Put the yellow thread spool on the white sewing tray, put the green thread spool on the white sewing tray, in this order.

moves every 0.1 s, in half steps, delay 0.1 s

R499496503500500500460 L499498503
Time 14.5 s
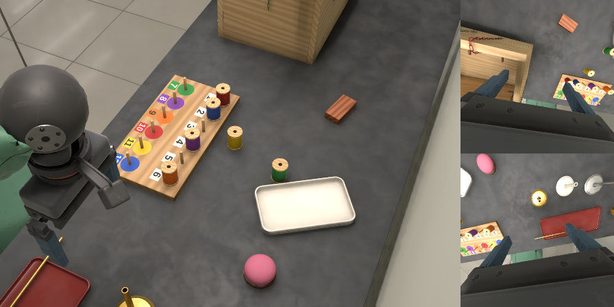C551 R453654346500600500457500410110e339650326 L534650484500600500457500410110e484646589

R510504520500500500460e519494505 L498498501
R525514546500500500460e529480506
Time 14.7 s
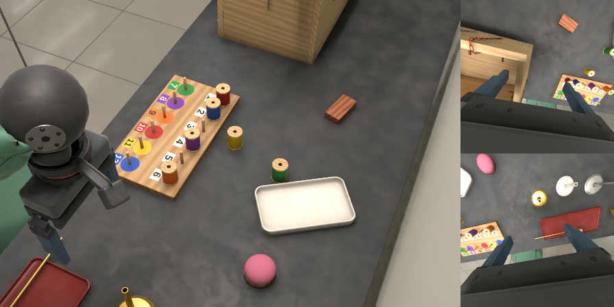C551 R454655347500600500457500410083e340649326 L534650484500600500457500410110e484646589

R538522568500500500470e539464507
R547526582e547452509
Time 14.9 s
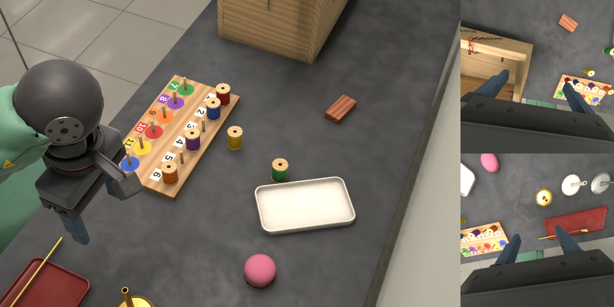C551 R459658354500600500457500410070e343645326 L534650484500600500457500410110e484646589

R549528585e554444512
R550530587e562448519
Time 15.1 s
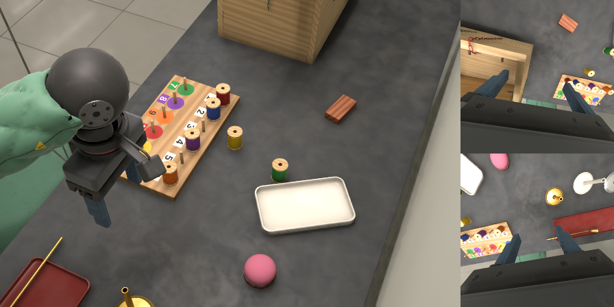C551 R464662364499600500457500410060e348638327 L534651484500600500457500410110e484646589

R548528583e564480525
R550530587e577508535
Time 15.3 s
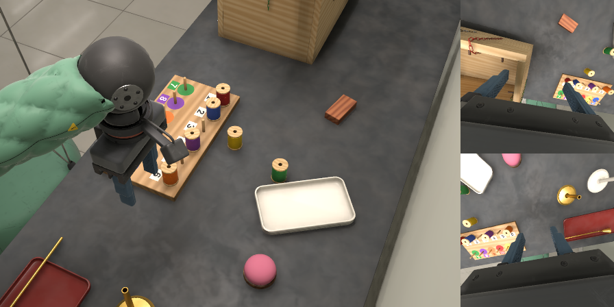C551 R469664370499600500457499410053e350635328 L534650484500600500457500410110e484646589

R550530584e577522540
R551530586e577522543
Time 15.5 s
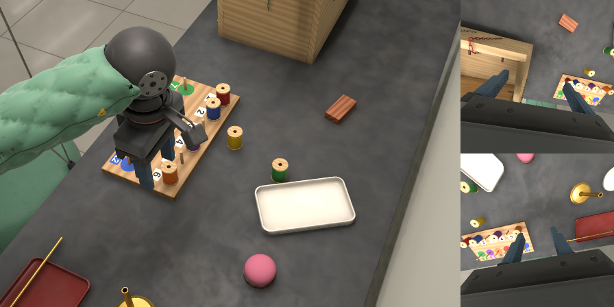C551 R474668380499600500457500410053e357635331 L534651484500600500457500410110e484646589

R548530583
R547530586
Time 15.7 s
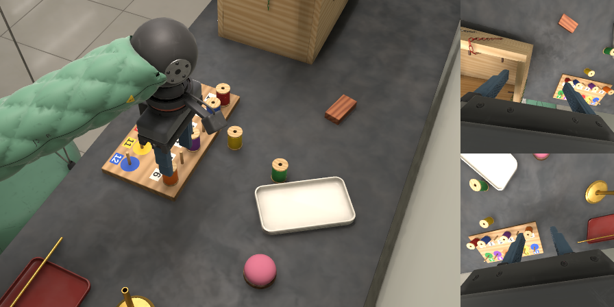C551 R480672388499600500457500410053e365637335 L534651484500600500457500410110e484646589

R550530587
R549530582
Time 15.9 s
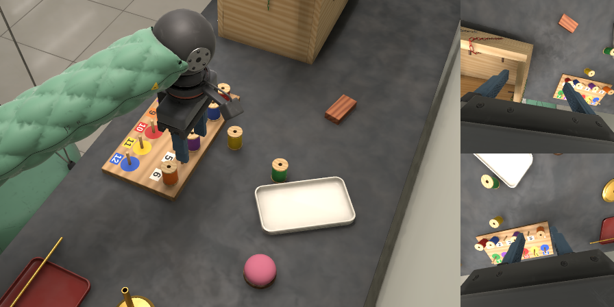C551 R486675398499600500457500410053e373639340 L534650484500600500457500410110e484646589

R549532585e572516557
R548530583e572516562
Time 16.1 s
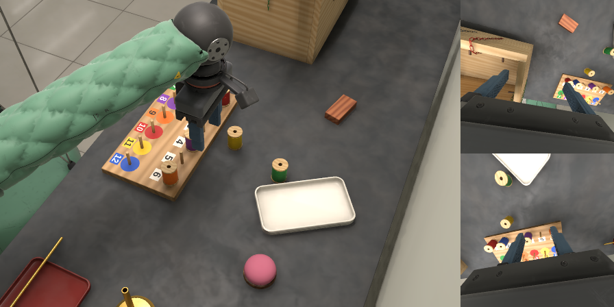C551 R492679408499600500457500410053e380642345 L534651484500600500457500410110e484646589

R542532575e564522560
R536538565
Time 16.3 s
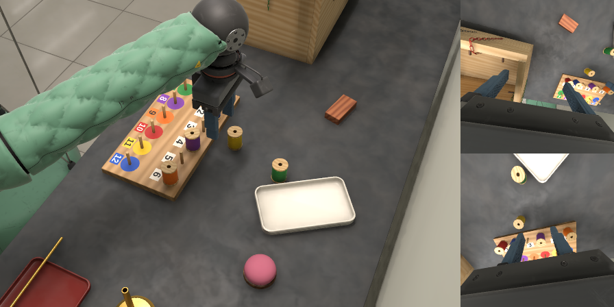C551 R497683417499600500457500410053e388642351 L534651484500600500457500410110e484646589

R527538545
R515538528
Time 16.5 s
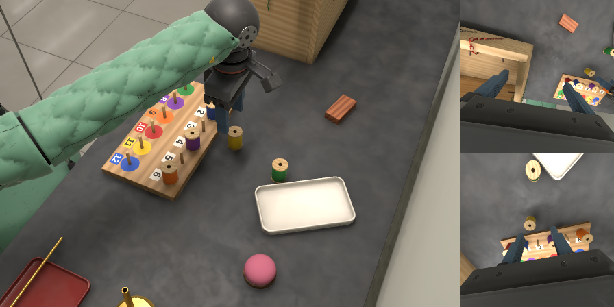C551 R502689424499600500457500410053e394646358 L534651484500600500457500410110e484646589

R507530515
R500518504
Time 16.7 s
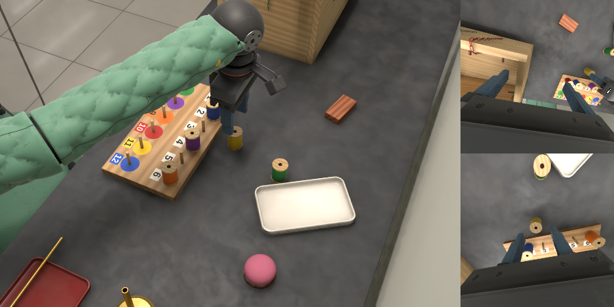C551 R503692426499600500457500410053e395647359 L534651484500600500457500410110e484646589

R497508499
hold
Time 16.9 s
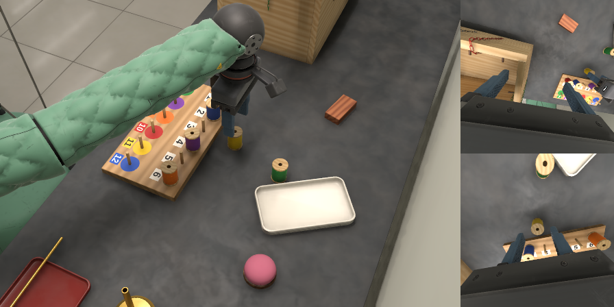C551 R503694426500600500457500410053e395648360 L534651484500600500457500410110e484646589

hold
R497496499
hold
R497496499
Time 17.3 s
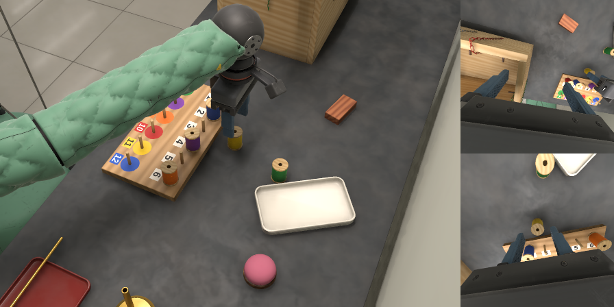C551 R503694426500600500457500410053e395649360 L534651484500600500457500410110e484646589

R495494499
hold
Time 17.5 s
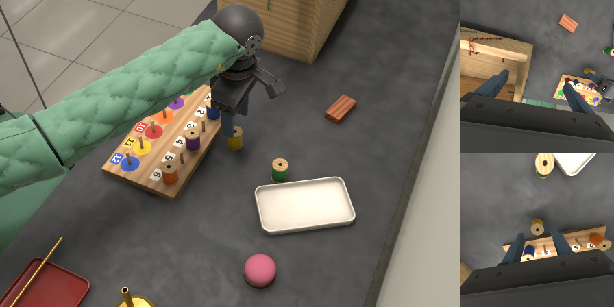C551 R503694426500600500457500410053e395649360 L534651484500600500457500410110e484646589

hold
R497496499
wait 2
R497512499
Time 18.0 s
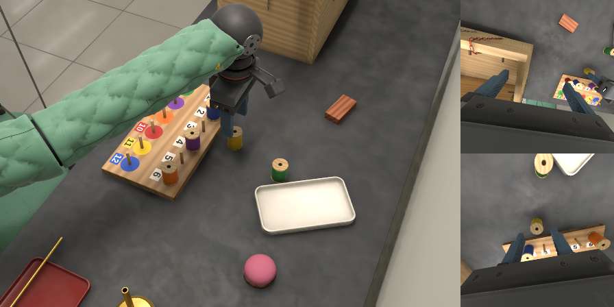C551 R502694426500600500457500410053e395649359 L534651484500600500457500410110e484646589

R499532498
R499544498
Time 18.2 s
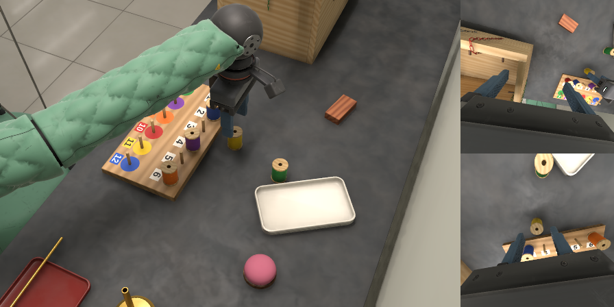C551 R502696426500600500457500410053e395651360 L534651484500600500457500410110e484646589

R498542501 L497496499
R498532501e506514510
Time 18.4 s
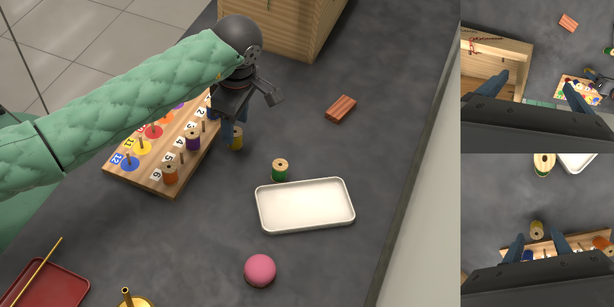C551 R503700426500600500457500410053e395652360 L534651484500600500457500410110e484646589

R497524499e506512510
R497512499
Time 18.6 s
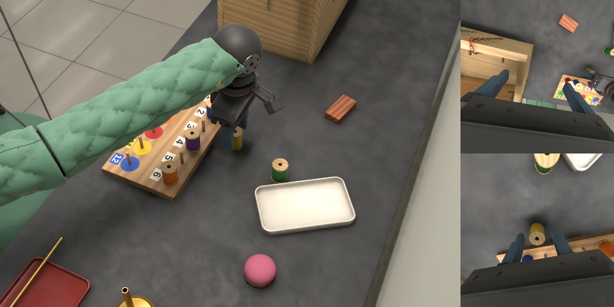C551 R503704426500600500457500410053e394653360 L534651484500600500457500410110e484646589

hold
hold
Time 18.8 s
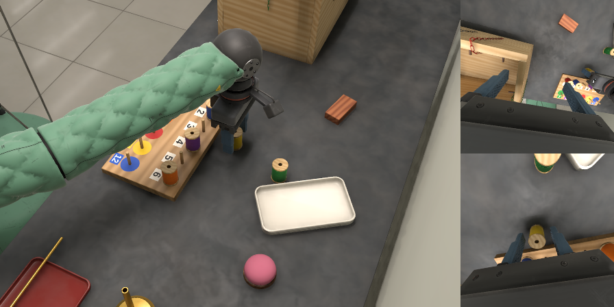C551 R503706426500600500457500410053e394654360 L534650485500600500457500410110e484646589

R497496499500500500468
hold
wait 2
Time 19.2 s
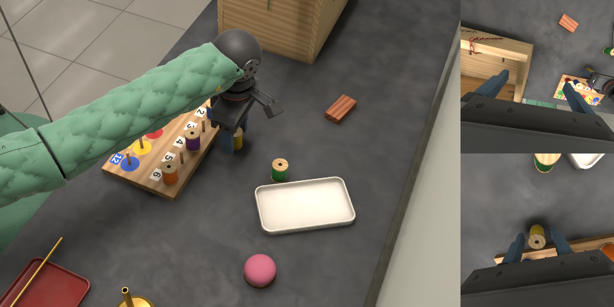C551 R503706426500600500457500410053e394654360 L534650484500600500457500410110e484646589

hold
hold
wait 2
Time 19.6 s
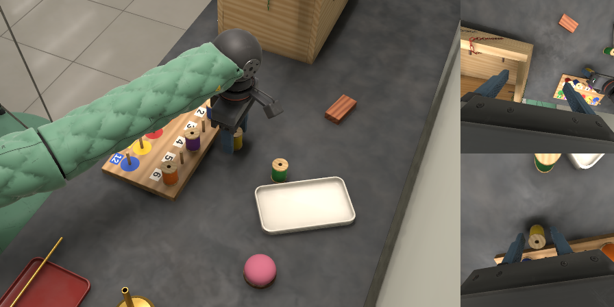C551 R503706426500600500457500410044e394654360 L534650484500600500457500410110e484646589

hold
hold
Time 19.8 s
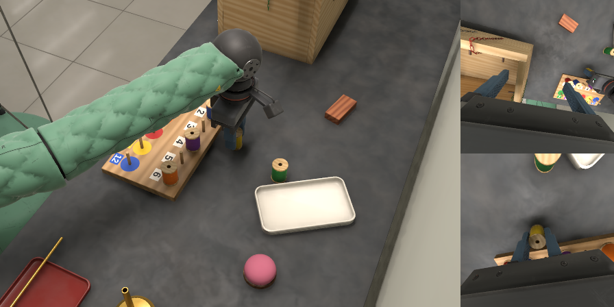C551 R503706426500600500457500410029e394654360 L534650484500600500457500410110e484646589

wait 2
R499476498
R499452498
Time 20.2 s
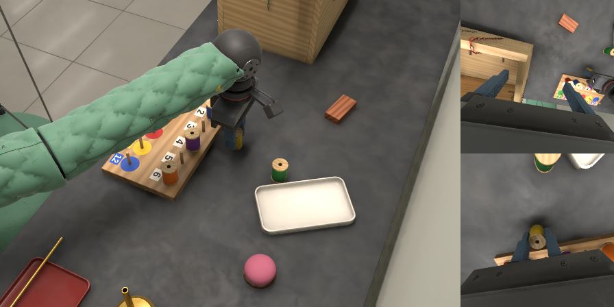C551 R503705426500600500457500410029e394653360 L534651484500600500457500410110e484646589

R501434495
R505432485500502500500
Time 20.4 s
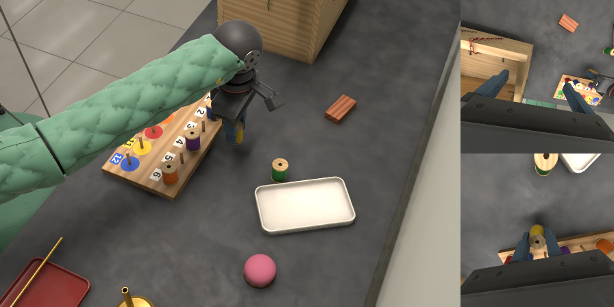C551 R503700426500600500457500410029e395652360 L534650484500600500457500410110e484646589

R520444460500510500500
R535470437500518500500e511482507
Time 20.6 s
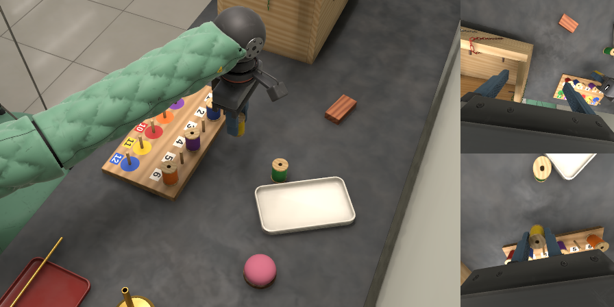C551 R504692423500600500456500410029e395649360 L534650485500600500457500410110e484646589

R541484424500522500500e512486509
R543492423499522498500e514490512
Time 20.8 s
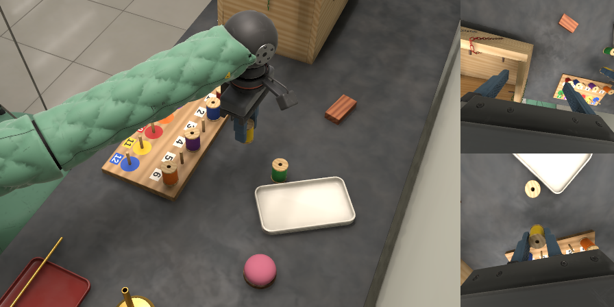C551 R510690413499600500447500415029e396645359 L534651484500600500457500410110e484646589

R543498423499522498500
R543496420499524498500
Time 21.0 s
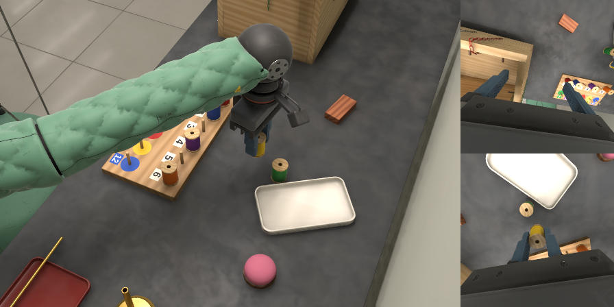C551 R514690407499600500442500419029e396645359 L534651484500600500457500410110e484646589

R543498420499524498500
R542504426499522498500
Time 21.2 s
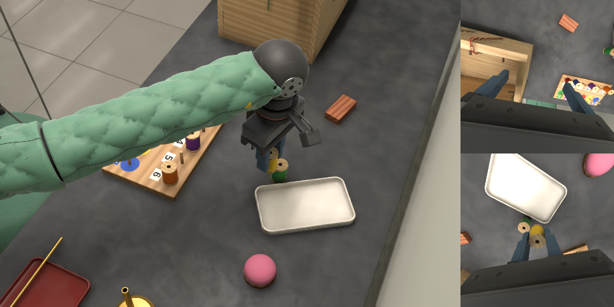C551 R520691396499600500432500426029e398644361 L534650485500600500457500410110e484646589

R533522443499522498500
R521542462499522498500
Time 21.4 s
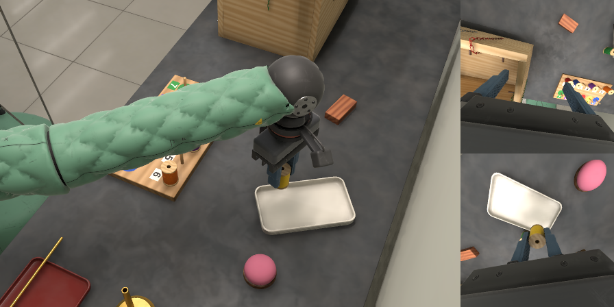C551 R524693389499600500426500432029e400644363 L534650484500600500457500410110e484646589

R508542481
R500530496e514514520
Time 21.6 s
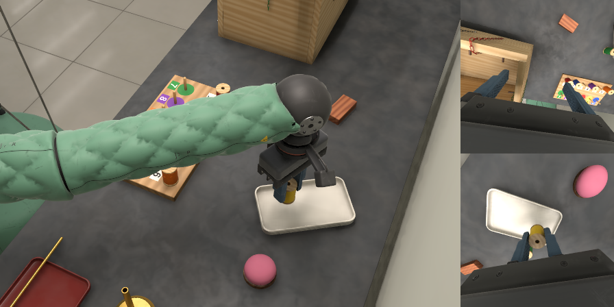C551 R525697387500600500423500436029e400645364 L534651484500600500457500410110e484646589

R497514499
hold
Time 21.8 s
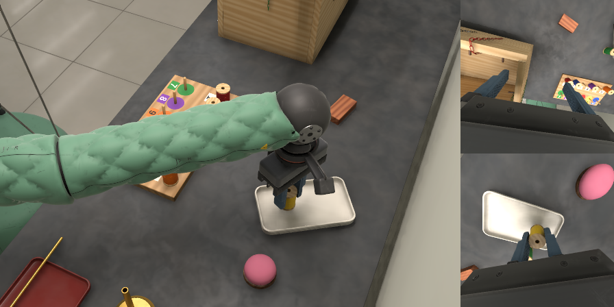C551 R526700386500600500423500436029e400646364 L534650484500600500457500410110e484646589

R497498502500502500500
hold
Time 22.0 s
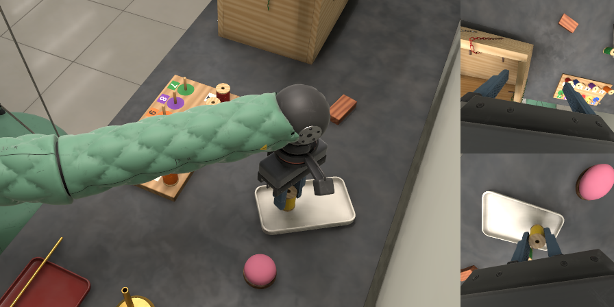C551 R525700387500600500423500437029e400646364 L534650485500600500457500410110e484646589

R498498501500500500500
R497498499
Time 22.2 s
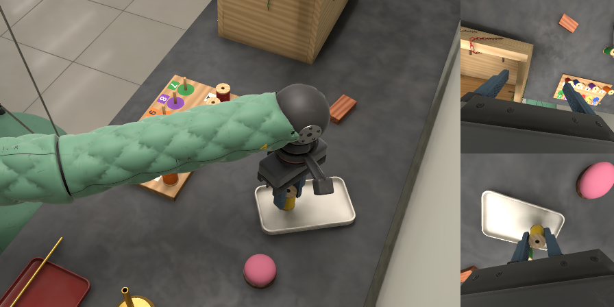C551 R526700387500600500422500437029e400647364 L534651485500600500457500410110e484646589

R497510499
R497522499
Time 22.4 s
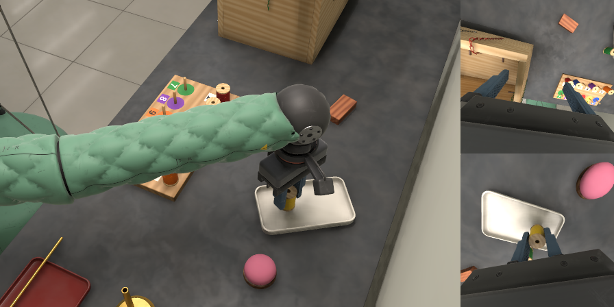C551 R526701387500600500423500437029e400647364 L534650484500600500457500410110e484646589

R497522499
R497512499500500500523
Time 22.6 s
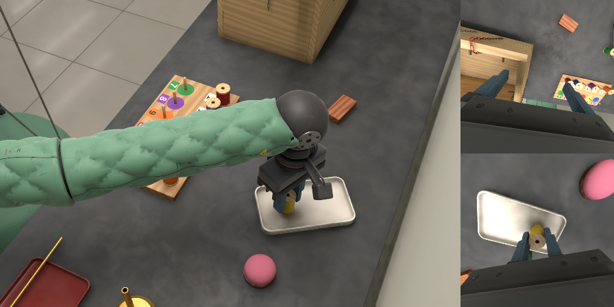C551 R526705387500600500423500437029e400649365 L534651484500600500457500410110e484646589

R497504499
hold
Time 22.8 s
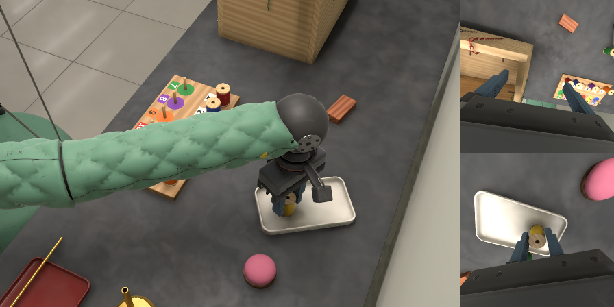C551 R526705387499600500423499437052e400649365 L534650484500600500457500410110e484646589

hold
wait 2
R497468499
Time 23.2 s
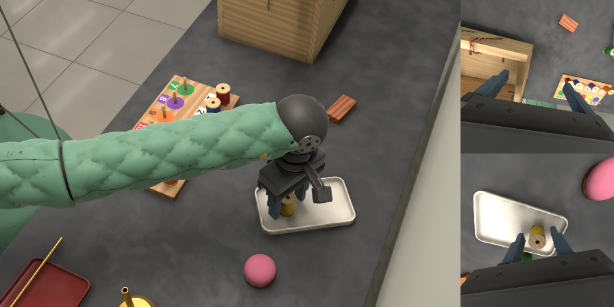C551 R526706387500600500423499437052e400649365 L534650484500600500457500410110e484646589

R498440504500502500500
R495428519501514497500
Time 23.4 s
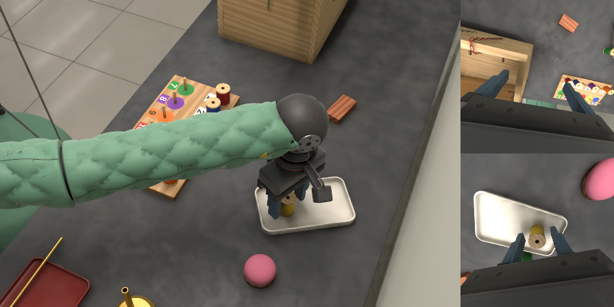C551 R526704386499600500423499437052e400648365 L534651484500600500457500410110e484646589

R492436537500532500500e516478516
R490460557500550500500
